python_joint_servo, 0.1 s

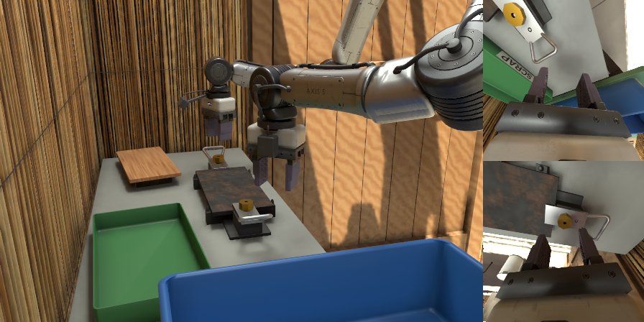R joints 7 12 6 93 11 -101 152, 444 -348 953, 2 1 -100, 38 -93 0, 50. L joints 40 28 -75 99 46 -86 -64, 417 94 973, 0 1 -100, -75 66 0, 50. Torso joints 591. Base. Camera 657 845 1265, -21 -93 -31, -97 23 -2
right.servo_j([0.130, 0.202, 0.106, 1.625, 0.200, -1.758, 2.661])
right.gripper.move(0.050)
left.servo_j([0.700, 0.481, -1.308, 1.724, 0.795, -1.508, -1.123])
left.gripper.move(0.050)
torso.move(0.591)
base.move(0.000, 0.000, 0.000)

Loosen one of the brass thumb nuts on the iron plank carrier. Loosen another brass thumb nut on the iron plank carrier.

right.servo_j([0.141, 0.199, 0.097, 1.575, 0.184, -1.729, 2.659])
left.servo_j([0.780, 0.398, -1.410, 1.633, 0.841, -1.451, -1.498])
